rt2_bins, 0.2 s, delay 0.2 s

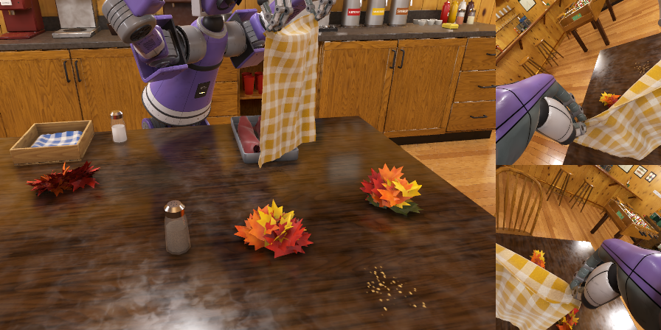R 595 -196 1167, 4 2 -100, 96 27 5, 0, tips 15 47 121, 22 55 124, 4 56 124, -13 53 122. L 537 9 1172, 5 1 -100, -99 -12 -5, 0, tips 16 -44 122, 22 -58 126, 4 -55 124, -12 -52 122. Base. Camera 1199 -807 1258, -67 60 -44, 67 75 0

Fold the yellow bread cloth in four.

0 128 128 128 128 128 128 255 128 128 128 128 128 128 128 128 128 128 128 128 128 128 128 128 128 128 255 128 128 128 128 128 128 128 128 128 128 128 128 128 128 128
